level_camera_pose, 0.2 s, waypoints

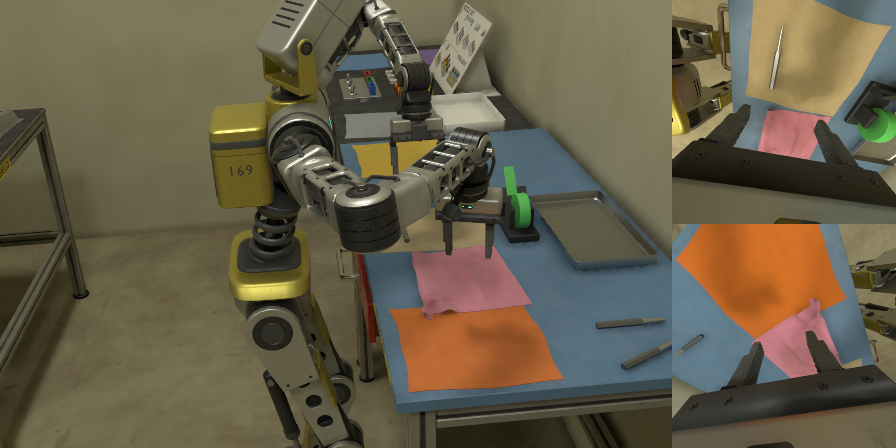R 201 670 1232, 4 99 14, -96 0 27, 60. L 145 669 1605, 1 99 -17, 100 0 7, 90. Base. Camera 1713, -3 44 90, 100 6 0
R550668558504599514404500527060 L536667651501599483600500507090 B500500500

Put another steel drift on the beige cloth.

L536667651501599483600500508090
